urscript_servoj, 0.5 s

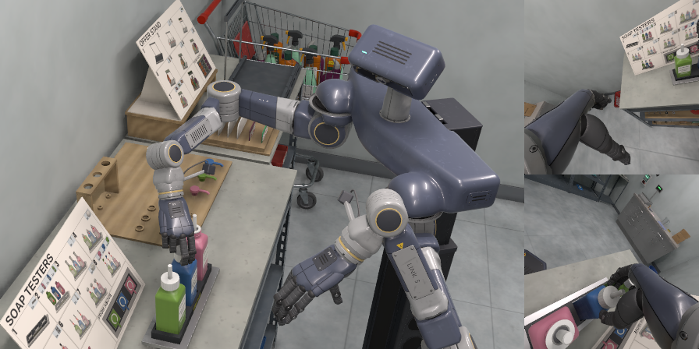R joints 35 88 -90 79 117 -66 -55, 499 -61 185, 0 0 -100, -5 100 0, 49, tips 15 15 124, 24 78 125, 6 79 125, -10 40 66, -22 39 60. L joints 80 81 -31 116 87 -115 26, 349 350 381, 0 0 -100, -100 0 0, 96, tips 15 12 123, 21 -106 124, 4 -106 125, -13 -107 122, -28 -104 102. Torso joints 638. Base. Camera 745 1159 1286, -27 -77 -57, -95 29 6
servoj([0.6071, 1.5285, -1.5739, 1.3810, 2.0388, -1.1479, -0.9612]) # right
rq_move(125) # right
set_thumb([0.015, 0.015, 0.124]) # right
set_index([0.024, 0.078, 0.125]) # right
set_middle([0.006, 0.079, 0.125]) # right
set_ring([-0.010, 0.040, 0.066]) # right
set_little([-0.022, 0.039, 0.060]) # right
servoj([1.3931, 1.4143, -0.5370, 2.0289, 1.5203, -2.0098, 0.4504]) # left
rq_move(0) # left
set_thumb([0.015, 0.012, 0.123]) # left
set_index([0.021, -0.106, 0.124]) # left
set_middle([0.004, -0.106, 0.125]) # left
set_ring([-0.013, -0.107, 0.122]) # left
set_little([-0.028, -0.104, 0.102]) # left
set_torso([0.638])
set_base([0.000, 0.000, 0.0000])

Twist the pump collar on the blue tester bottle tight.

servoj([0.2431, 1.5279, -1.5393, 0.8701, 2.1212, -1.7878, -1.8772]) # right
rq_move(124) # right
set_thumb([0.014, 0.015, 0.124]) # right
set_little([-0.021, 0.039, 0.060]) # right
servoj([1.3925, 1.4192, -0.5325, 2.0278, 1.5255, -2.0126, 0.4539]) # left
set_torso([0.637])
set_base([0.000, 0.000, 0.0001])
